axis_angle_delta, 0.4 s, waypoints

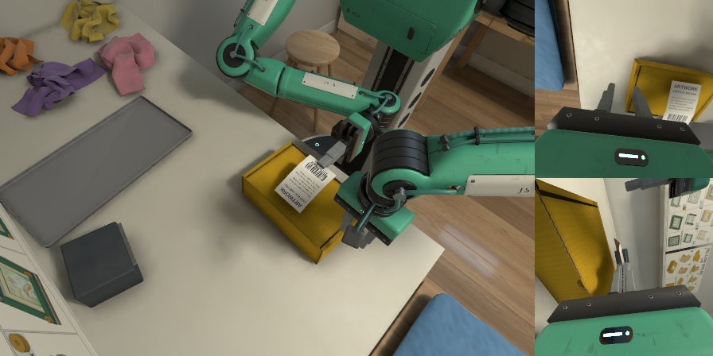R 444 117 133, 99 0 -11, 11 -1 99, 0. L 540 268 163, 1 0 -100, -2 -100 0, 34. Base. Camera 849 317 710, -42 -37 -83, -71 70 5

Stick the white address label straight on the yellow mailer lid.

right position: 0.0 0.1 -1.0; rotation: -0.39 -0.70 0.60 0.1
left position: -0.1 -2.6 -0.5
base: 0.0 0.0 0.0
